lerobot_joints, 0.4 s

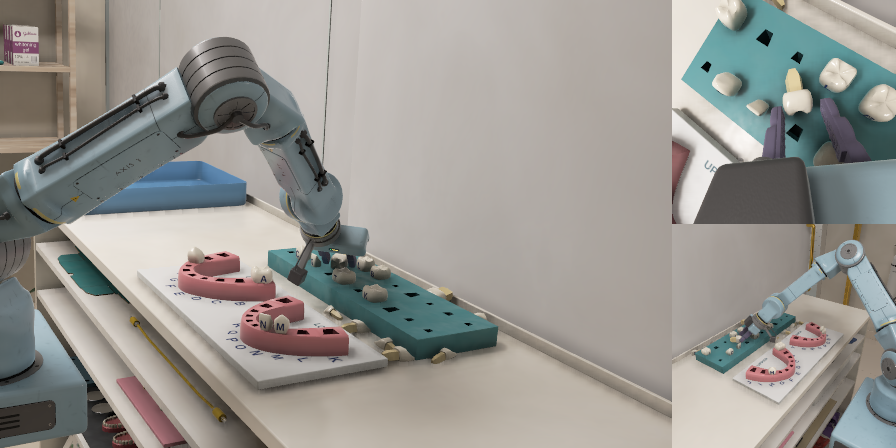R joints 38 51 53 107 -34 7 -25, 655 67 57, 50 50 -71, 70 -71 -1, 37. Torso joints 494. Base. Camera -87 -1200 471, 50 84 -23, 87 -50 6
{"j1.pos": 38.3, "j2.pos": 51.5, "j3.pos": 52.7, "j4.pos": 106.6, "j5.pos": -33.8, "j6.pos": 7.5, "j7.pos": -25.2, "grip.pos": 51, "t1.pos": 494.4, "forward.pos": 0.0, "left.pos": 0.0, "turn_left.pos": 0.0}

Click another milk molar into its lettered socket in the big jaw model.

{"j1.pos": 36.6, "j2.pos": 52.3, "j3.pos": 51.4, "j4.pos": 105.6, "j5.pos": -33.7, "j6.pos": 6.8, "j7.pos": -24.8, "grip.pos": 51, "t1.pos": 494.5, "forward.pos": 0.0, "left.pos": -0.1, "turn_left.pos": 0.0}
